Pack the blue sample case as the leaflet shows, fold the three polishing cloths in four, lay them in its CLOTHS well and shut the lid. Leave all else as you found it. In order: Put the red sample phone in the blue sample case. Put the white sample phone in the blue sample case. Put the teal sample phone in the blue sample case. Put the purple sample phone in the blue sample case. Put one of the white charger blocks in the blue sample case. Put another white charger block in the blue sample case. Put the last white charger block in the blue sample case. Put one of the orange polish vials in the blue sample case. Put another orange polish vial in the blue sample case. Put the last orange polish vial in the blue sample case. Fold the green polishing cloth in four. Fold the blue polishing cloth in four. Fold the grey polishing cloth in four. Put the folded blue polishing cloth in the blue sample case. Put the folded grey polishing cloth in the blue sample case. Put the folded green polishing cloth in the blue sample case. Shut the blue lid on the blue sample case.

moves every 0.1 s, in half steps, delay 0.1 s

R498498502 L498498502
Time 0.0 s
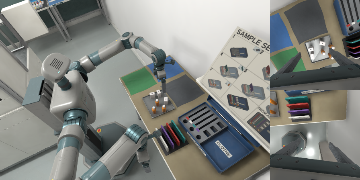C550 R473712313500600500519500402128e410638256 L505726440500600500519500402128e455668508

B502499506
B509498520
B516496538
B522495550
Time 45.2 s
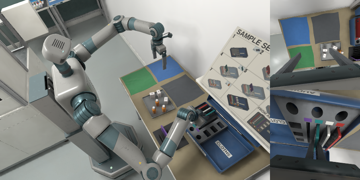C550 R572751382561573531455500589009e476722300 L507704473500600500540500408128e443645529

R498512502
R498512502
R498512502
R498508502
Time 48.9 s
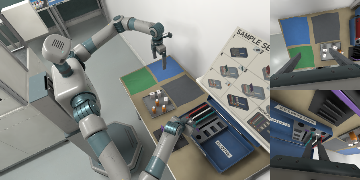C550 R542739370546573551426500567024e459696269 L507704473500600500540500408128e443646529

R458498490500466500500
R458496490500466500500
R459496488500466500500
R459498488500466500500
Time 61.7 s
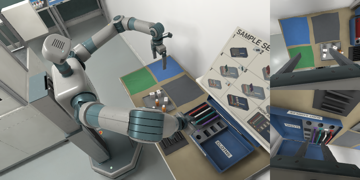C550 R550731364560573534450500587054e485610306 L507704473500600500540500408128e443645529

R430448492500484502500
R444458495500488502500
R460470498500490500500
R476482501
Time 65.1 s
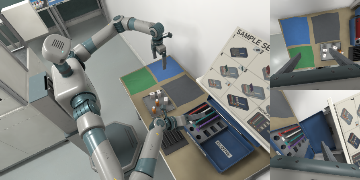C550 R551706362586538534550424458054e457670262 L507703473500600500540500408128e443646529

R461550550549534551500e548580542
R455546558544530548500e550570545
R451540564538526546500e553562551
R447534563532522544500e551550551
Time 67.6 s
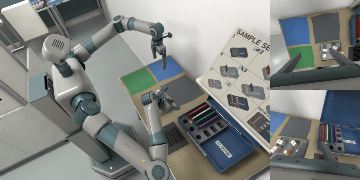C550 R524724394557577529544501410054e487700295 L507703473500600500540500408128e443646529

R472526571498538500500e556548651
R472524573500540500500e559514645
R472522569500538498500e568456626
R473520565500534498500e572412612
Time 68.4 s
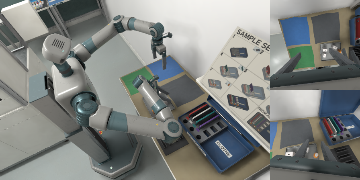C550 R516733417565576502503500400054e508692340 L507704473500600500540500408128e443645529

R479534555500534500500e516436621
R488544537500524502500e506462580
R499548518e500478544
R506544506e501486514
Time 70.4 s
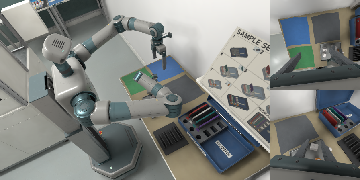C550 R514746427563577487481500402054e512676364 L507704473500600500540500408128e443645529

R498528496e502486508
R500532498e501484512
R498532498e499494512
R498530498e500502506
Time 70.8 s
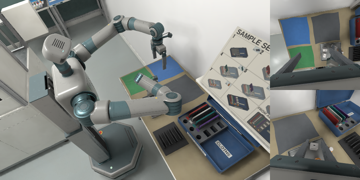C550 R514751427563577488481500402054e512675365 L507704473500600500540500408128e443645529

R498524498
R498516500
hold
R496502500
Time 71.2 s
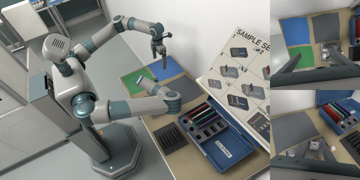C550 R514755427563577487481500402054e512675367 L507704473500600500540500408128e443645529

hold
hold
hold
R498498500500500500460
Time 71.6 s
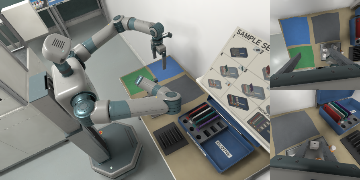C550 R514756427563577487481500402054e512676367 L507704473500600500540500408128e443645529

R498498500500500500460
R498498500500500500460
R498498500500500500490
R498498500500500500490
R498498500500500500490
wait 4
R498486500
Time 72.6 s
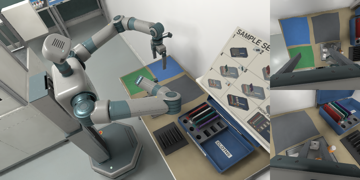C550 R514756427563577487481499402039e512676367 L507704473500600500540500408128e443645529

R498472500
R498450500
R498430498e504450496
R500408500e506412500
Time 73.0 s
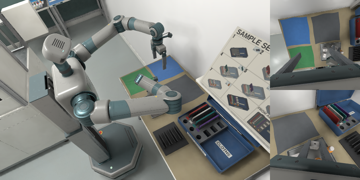C550 R514751427563577488481500402039e512674366 L507704473500600500540500408128e443645529

R500398496e502400498
R507408480500496500500e502410470
R516430461500490500500e501438434
R529458433500484500500e499460396
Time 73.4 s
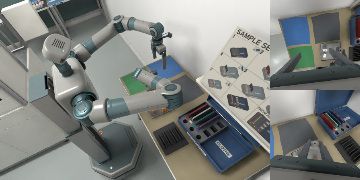C550 R515734424563577489484500401039e513656362 L507703474500600500540500408128e443645529

R538484414500478500500e495474364
R545496402500476498500
R545500400500474500500e475504330
R543500402500474500500
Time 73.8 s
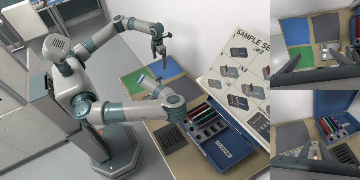C550 R522732411564577497495500400039e512653344 L507703473500600500540500408128e443645529

R543500402500474500500
R543500400500474498500
R543500400500474498500e424508338
R543500400500474498500e414506345
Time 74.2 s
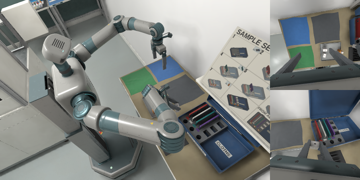C550 R530733394564577507511500401039e505654314 L507704473500600500540500408128e443645529

R543500402500474500500e405510355
R543500402500474500500e399512365
R543500402500474500500e396516379
R543500402500474498500e397520395
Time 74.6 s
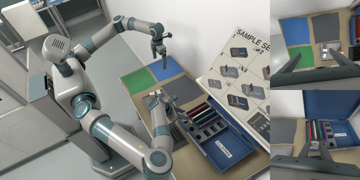C550 R538733377562577517526500404039e489656288 L507704473500600500540500408128e443646529

R545500402500474498500
R549502408500476498500
R556504421500480498500
R573514448500486498500
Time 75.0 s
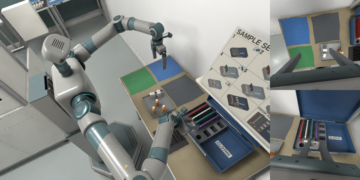C550 R546734361558577526541500409039e471660271 L507703473500600500540500408128e443645529

R589520475
R600524499
R603522515498500500500
R603518531
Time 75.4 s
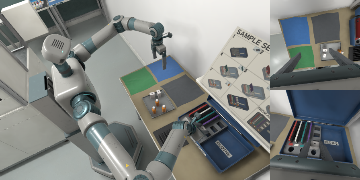C550 R562738356557577529545500411039e472660271 L508704473500600500540500408128e443645529

R600512543e584486580
R598510551e584484588
R595510553
R590508549
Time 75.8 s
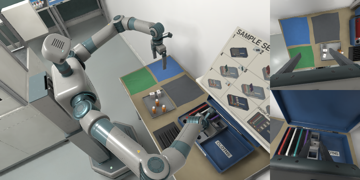C550 R580741363557577529545500411039e485658283 L507704473500600500540500408128e443645529

R576508542
R551512531
R527516519
R510512508
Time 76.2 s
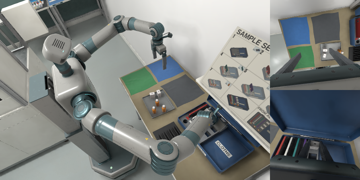C550 R592744369557577529545500411039e495657296 L508704473500600500540500408128e443645529

hold
hold
hold
hold
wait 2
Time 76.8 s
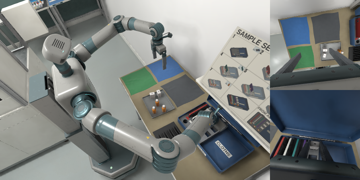C550 R593745370557577529545500411039e496658298 L507704473500600500540500408128e443645529

R496494502
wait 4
R498498502
R498500502
R496502502
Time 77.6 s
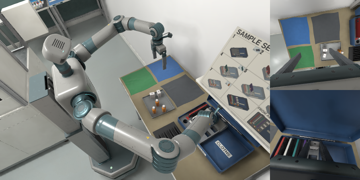C550 R593745370557577529545500411039e496658298 L507704473500600500540500408128e443645529

R496504502
R496506502
R498508502
R498510502
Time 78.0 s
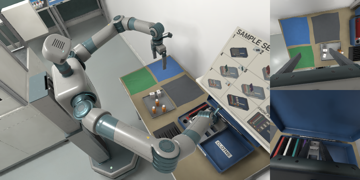C550 R593746370557577529545500411039e497659298 L507704473500600500540500408128e443645529

R496512500
R496512500
R496510500e505500510
R496510502
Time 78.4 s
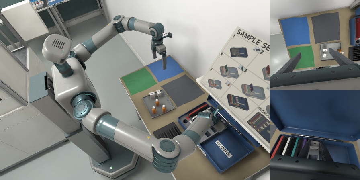C550 R593749370557577529545500411039e497660299 L508704473500600500540500408128e443645529

R496510502
R496512502
R496512500
R498512500
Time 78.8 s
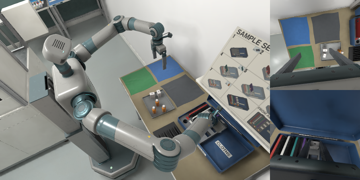C550 R593751370557577529545500411039e497660299 L507704473500600500540500408128e443646529

R498510502
R498510502
R496510502
R496510500
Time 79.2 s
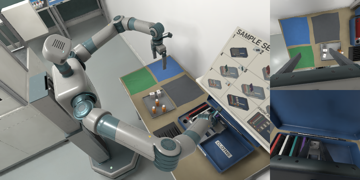C550 R593753370557577529545500411039e498662300 L507704473500600500540500408128e443646529

R496510500
R498506500
R496506500
R496508500
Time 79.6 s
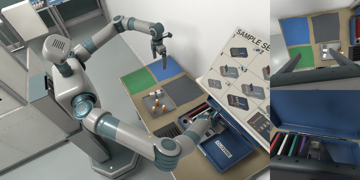C550 R593755370558576529545500411039e498663300 L507703473500600500540500408128e443646529

hold
R498498500
hold
hold
hold
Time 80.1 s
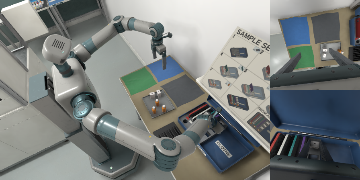C550 R593755370558577529545500411039e498663300 L507704473500600500540500408128e443646529

hold
hold
R496498502500500500510
R496498502500500500505
hold
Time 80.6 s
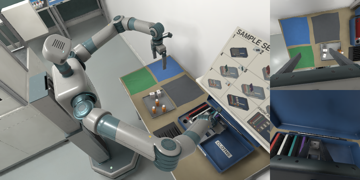C550 R593755370558577529545500411049e498663300 L507704473500600500540500408128e443646529

hold
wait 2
R492486500
R488472497
R480450493
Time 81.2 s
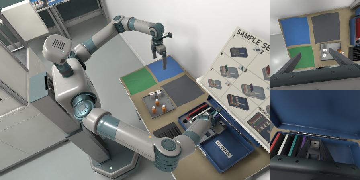C550 R593754370557577529545500411044e498663300 L508704473500600500540500408128e443646529

R470436490500500500503
R447436487
R425444484500500500506e459478446
R403458481
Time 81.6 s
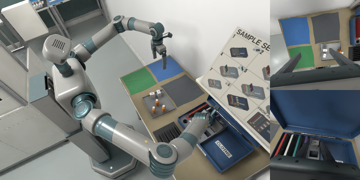C550 R587745368558577529545500411052e494659294 L507704473500600500540500408128e443646529

R391468482500498500503
R386476490500500502500
R392480505
R402484535500502500500
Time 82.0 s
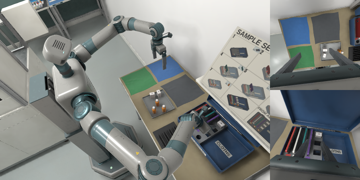C550 R569739365558577529545500411054e484658282 L507703473500600500540500408128e443646529

R415486564500504500500e513494513
R422490584500506500500
R425492592500508500500
R425492596500508500500
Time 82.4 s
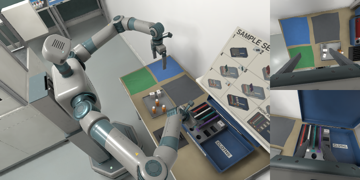C550 R555737376558576527542500409054e484658282 L507703473500600500540500408128e443646529

R427492596500506500500e560498575
R427490596500506500500e564490585
R427492596500506500500
R427494596500506500500
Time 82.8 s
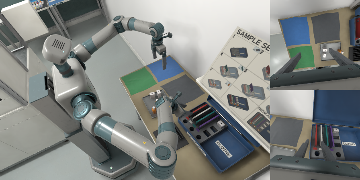C550 R542736392560576525538500408054e493658293 L507704473500600500540500408128e443646529

R427496596500506502500
R425498594500506502500e558506619
R423500594500506500500e556506627
R423502594500506500500e549510635
